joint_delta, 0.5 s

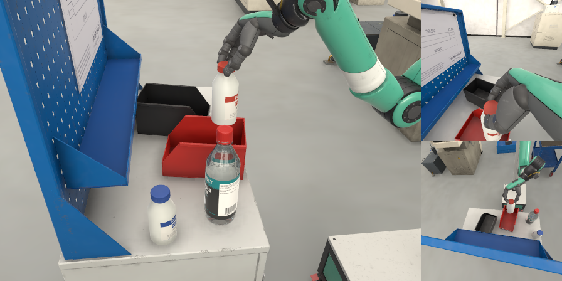R joints -6 36 104 -42 -106 82, 762 -70 305, 53 0 -85, 0 -100 0, 34, tips 21 29 153, 30 84 154, 5 83 154. Camera 905 718 631, -11 -82 -57, -99 12 2

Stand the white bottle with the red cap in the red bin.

R500480494505519517485t502522494i500486496m500493497
